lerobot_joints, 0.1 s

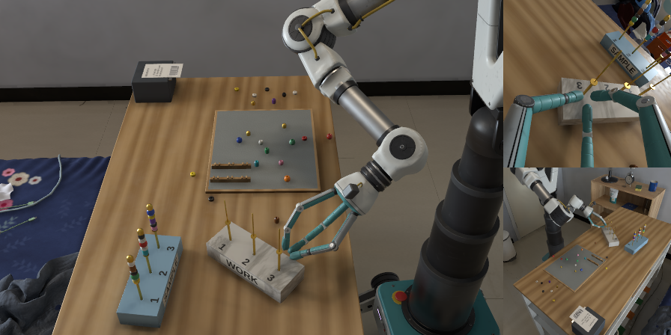R joints 60 12 -125 116 -9 -91 -157, 437 138 885, 77 24 -59, 30 -95 0, 12, tips 0 -13 200, 11 6 199, -11 6 199. Torso joints 459. Base. Camera 552 836 1729, -4 -75 -66, -100 9 -4
{"j1.pos": 59.8, "j2.pos": 12.5, "j3.pos": -125.2, "j4.pos": 116.5, "j5.pos": -8.9, "j6.pos": -90.5, "j7.pos": -157.3, "grip.pos": 7, "thumb_x.pos": 0.0, "thumb_y.pos": -13.0, "thumb_z.pos": 200.0, "index_x.pos": 10.6, "index_y.pos": 6.2, "index_z.pos": 199.5, "middle_x.pos": -10.7, "middle_y.pos": 6.4, "middle_z.pos": 199.4, "t1.pos": 459.1, "forward.pos": 0.0, "left.pos": 0.0, "turn_left.pos": 0.0}

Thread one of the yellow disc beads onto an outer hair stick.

{"j1.pos": 60.9, "j2.pos": 12.2, "j3.pos": -121.2, "j4.pos": 120.6, "j5.pos": -2.5, "j6.pos": -94.0, "j7.pos": -158.8, "grip.pos": 7, "thumb_x.pos": 0.0, "thumb_y.pos": -13.4, "thumb_z.pos": 200.0, "index_x.pos": 11.0, "index_y.pos": 6.3, "index_z.pos": 199.6, "middle_x.pos": -10.5, "middle_y.pos": 6.4, "middle_z.pos": 199.4, "t1.pos": 459.1, "forward.pos": 0.0, "left.pos": 0.0, "turn_left.pos": 0.0}
